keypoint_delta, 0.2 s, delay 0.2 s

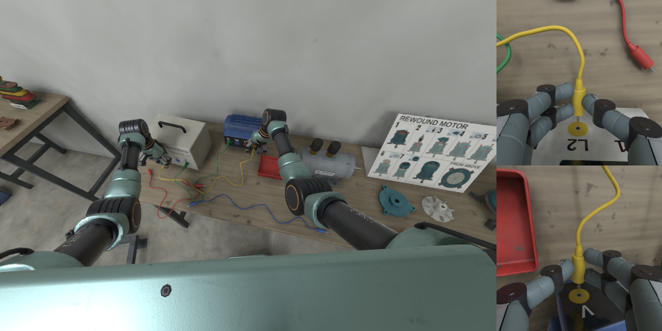R 25 666 505, -30 95 8, -94 -31 14, 8, tips 0 -13 145, 12 12 146, -12 11 147. L -400 681 443, 1 100 4, -96 0 30, 7, tips 0 11 145, 12 -13 147, -12 -12 146. Base. Camera 742, 0 84 54, 100 0 0

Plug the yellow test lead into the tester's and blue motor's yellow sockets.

R502501511493497501508502499t500514494i500489496m500489495 L503499512507500499495500503t500485493i500513494m500511495 B500500500
